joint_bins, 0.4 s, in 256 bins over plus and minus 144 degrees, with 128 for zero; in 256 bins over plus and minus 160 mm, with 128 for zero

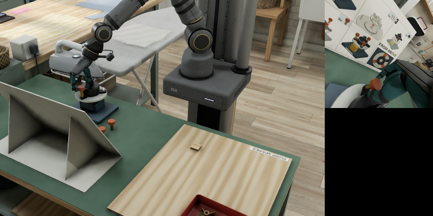R joints 52 21 16 107 2 18 -13, 465 -279 133, -2 -1 -100, 89 -46 -1, 18, tips 12 18 105, 13 60 106, 5 37 60. Torso joints 576. Base. Camera 1377 570 811, -74 -41 -53, -49 87 1

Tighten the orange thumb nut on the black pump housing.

142 144 145 112 128 152 88 58 128 128 128 128 128 128 128 128 129 128 128 128 128
